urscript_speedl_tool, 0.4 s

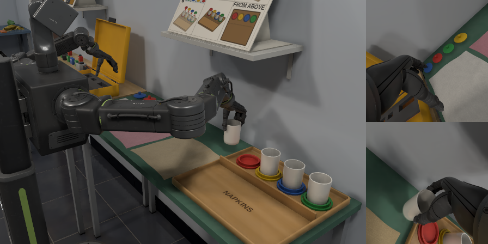R 178 534 1159, 0 100 1, 81 0 58, 56, tips 13 5 106, 20 75 107, 5 72 105, -9 36 47, -18 35 42. L -363 462 1609, 0 100 0, -81 0 -58, 81, tips 13 10 103, 18 -89 104, 3 -90 105, -11 -90 102, -24 -88 86. Base. Camera 645, 0 41 91, 100 0 0

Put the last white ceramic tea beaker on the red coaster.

speedl(in_tool([-0.157, -0.015, -0.001, 0.00, 0.00, 0.00]), a=5) # right
rq_move(124) # right
set_thumb([0.000, 0.000, 0.000]) # right
set_index([0.000, 0.000, 0.000]) # right
set_middle([0.000, 0.000, 0.000]) # right
set_ring([0.000, 0.000, 0.000]) # right
set_little([0.000, 0.000, 0.000]) # right
speedl(in_tool([0.001, 0.000, 0.000, 0.00, 0.00, 0.00]), a=5) # left
rq_move(0) # left
set_thumb([0.000, 0.000, 0.000]) # left
set_index([0.000, 0.000, 0.000]) # left
set_middle([0.000, 0.000, 0.000]) # left
set_ring([0.000, 0.000, 0.000]) # left
set_little([0.000, 0.000, 0.000]) # left
set_base([0.000, 0.000, 0.000])
